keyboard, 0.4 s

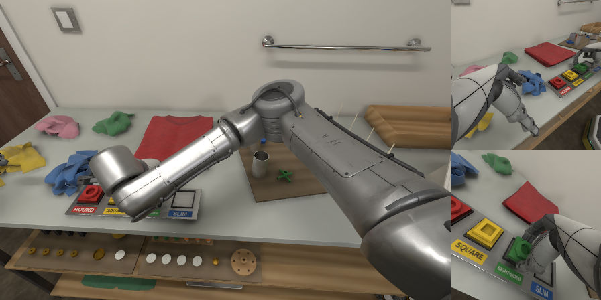R -219 490 396, 0 100 2, 4 -2 100, 51, tips 13 16 134, 26 83 135, 7 83 135, -11 46 60. L -621 388 354, 48 87 -15, -30 0 -96, 104, tips 9 10 133, 25 -112 135, 7 -113 135, -11 -113 131. Base. Head -15 40. Camera 535, 0 64 77, 100 0 0

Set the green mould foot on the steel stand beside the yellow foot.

R> f10 w2 x15
